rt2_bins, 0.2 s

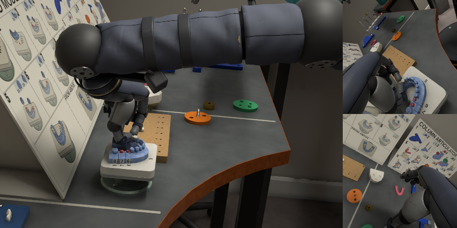R 439 49 241, 0 0 -100, 100 0 0, 96, tips 15 -12 123, 21 106 124, 4 106 125, -13 107 122, -28 104 102. L 541 399 66, -2 -13 -99, 25 96 -13, 0, tips 18 -35 106, 19 -54 108, 6 -44 64, -10 -42 57, -22 -41 52. Camera 361 1225 472, 13 -91 -39, -98 -17 9

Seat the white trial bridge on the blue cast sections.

0 128 128 128 128 128 128 0 128 128 128 128 128 128 128 128 128 128 128 128 128 128 128 128 127 127 128 128 128 255 128 128 128 128 128 128 128 128 128 128 128 128 128 128 128
